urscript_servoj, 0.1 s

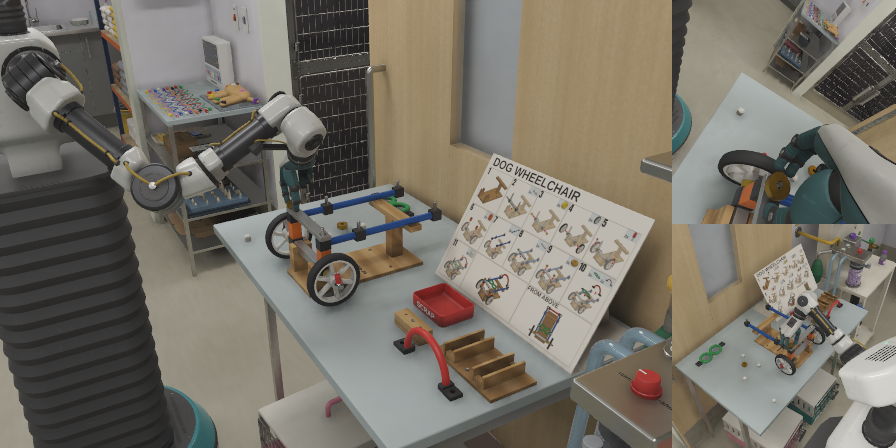R joints 34 36 84 73 -110 -67, 481 -357 169, 0 0 -100, 17 98 0, 36, tips 15 21 124, 24 72 125, 6 72 125, -10 40 66, -21 39 60. Torso joints 436. Base. Camera 0 -1630 734, 38 82 -42, 90 -44 -5
servoj([0.5989, 0.6262, 1.4694, 1.2782, -1.9116, -1.1697])
rq_move(160)
set_thumb([0.015, 0.021, 0.124])
set_index([0.024, 0.072, 0.125])
set_middle([0.006, 0.072, 0.125])
set_ring([-0.010, 0.040, 0.066])
set_little([-0.021, 0.039, 0.060])
set_torso([0.436])
set_base([0.000, 0.000, 0.0000])

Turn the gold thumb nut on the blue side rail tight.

servoj([0.5948, 0.6290, 1.4757, 1.2809, -1.9096, -1.1630])
rq_move(174)
set_thumb([0.015, 0.026, 0.124])
set_index([0.024, 0.068, 0.125])
set_middle([0.006, 0.067, 0.125])
